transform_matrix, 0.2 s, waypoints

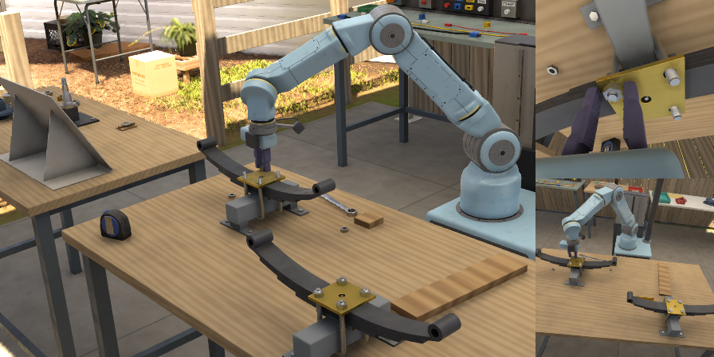R 522 -324 126, 1 0 -100, 12 99 0, 25. Camera 1645 1115 824, -57 -73 -37, -77 64 -7
matrix: -0.993 0.117 0.009 0.522 0.117 0.993 -0.003 -0.324 -0.009 -0.002 -1.000 0.126; gripper: 0.025

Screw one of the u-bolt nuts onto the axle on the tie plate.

matrix: -0.935 -0.354 0.004 0.517 -0.355 0.935 -0.005 -0.324 -0.001 -0.006 -1.000 0.126
